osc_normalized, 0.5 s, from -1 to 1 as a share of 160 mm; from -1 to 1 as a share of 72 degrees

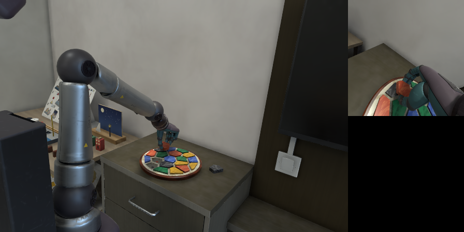R 557 3 57, 11 7 -99, 99 -8 10, 34, tips 15 22 124, 24 71 125, 6 72 125, -10 42 56, -22 42 51. Base. Camera -351 -512 548, 84 44 -32, 48 -87 6

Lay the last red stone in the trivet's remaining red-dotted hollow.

[-0.420, -0.051, -0.048, -0.011, -0.021, 0.105, 0.60, 0.000, 0.000, 0.000, 0.000, 0.000, 0.000, 0.000, 0.000, 0.000, 0.000, 0.000, 0.000, 0.000, 0.000, 0.000, 0.000, 0.000, 0.000]
